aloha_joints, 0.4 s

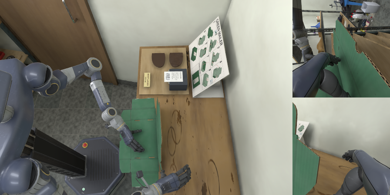R joints 54 38 -58 81 68 -38 -7, 638 -208 982, 39 54 -74, 89 -1 46, 96, tips 15 -18 119, 21 110 121, 4 111 123, -12 111 120, -29 108 100. L joints 44 54 -117 101 -6 -25 1, 472 -15 873, 77 -7 -63, 5 100 -5, 96, tips 12 13 123, 20 -106 124, 4 -106 126, -12 -107 122, -28 -105 102. Torso joints 624. Base. Camera 564 -339 2022, -2 46 -89, 99 -11 -8
[0.772, 0.943, -2.050, 1.756, -0.108, -0.437, 0.021, 1.00, 0.012, 0.013, 0.123, 0.020, -0.106, 0.124, 0.004, -0.106, 0.126, -0.012, -0.107, 0.122, -0.028, -0.105, 0.102, 0.948, 0.660, -1.006, 1.418, 1.194, -0.656, -0.121, 1.00, 0.015, -0.018, 0.119, 0.021, 0.110, 0.121, 0.004, 0.111, 0.123, -0.012, 0.111, 0.120, -0.029, 0.108, 0.100, 0.624, 0.000, 0.000, 0.000]

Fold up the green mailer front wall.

[0.740, 1.038, -2.034, 1.795, 0.009, -0.472, 0.042, 0.92, 0.015, 0.005, 0.125, 0.021, -0.101, 0.126, 0.004, -0.102, 0.126, -0.012, -0.105, 0.122, -0.028, -0.104, 0.103, 1.186, 0.566, -1.141, 1.694, 1.061, -0.822, -0.244, 1.00, 0.015, -0.013, 0.123, 0.021, 0.104, 0.125, 0.004, 0.103, 0.125, -0.012, 0.103, 0.122, -0.029, 0.103, 0.103, 0.624, 0.000, 0.000, 0.000]
